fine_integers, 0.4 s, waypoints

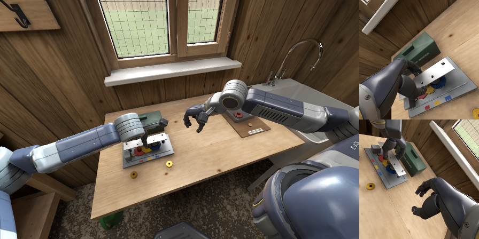R 452 -203 138, 0 0 -100, 88 48 0, 36, tips 15 21 124, 23 72 126, 6 72 125, -10 40 66, -21 39 60. L 497 15 73, -2 -1 -100, -100 -1 2, 35, tips 15 -22 124, 23 -73 126, 6 -73 125, -10 -43 56, -22 -42 51. Base. Head -18 43. Camera 112 -27 544, 69 -23 -69, -31 -95 0
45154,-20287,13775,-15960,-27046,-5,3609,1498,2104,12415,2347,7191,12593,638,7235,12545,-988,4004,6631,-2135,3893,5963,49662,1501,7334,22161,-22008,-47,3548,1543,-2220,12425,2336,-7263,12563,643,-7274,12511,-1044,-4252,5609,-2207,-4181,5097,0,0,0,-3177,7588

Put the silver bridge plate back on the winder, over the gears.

42279,-14847,9862,-14809,-27666,-7,3803,1515,2079,12445,2347,7291,12493,638,7335,12545,-990,4005,6636,-2150,3926,5955,49664,1451,7277,22168,-22001,-46,3865,1537,-1964,12430,2350,-7465,12536,670,-7479,12512,-1016,-4234,5613,-2154,-4145,5098,0,-5,0,-3175,7588
